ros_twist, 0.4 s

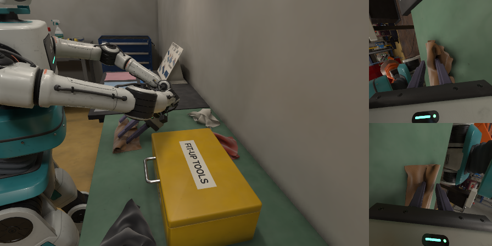R 333 36 32, -75 16 -64, -63 12 77, 32. L 364 172 31, -75 16 -65, 63 -13 -76, 32. Base. Camera 215 -765 511, 40 79 -46, 90 -43 3

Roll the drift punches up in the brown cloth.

right_twist: {linear: {x: 0.021, y: -0.003, z: 0.001}, angular: {x: -0.01, y: -0.03, z: 0.00}}
right_gripper: {position: 0.032}
left_twist: {linear: {x: 0.019, y: -0.004, z: 0.001}, angular: {x: 0.00, y: -0.03, z: 0.00}}
left_gripper: {position: 0.032}
cmd_vel: {linear: {x: 0.000, y: 0.000}, angular: {z: 0.000}}
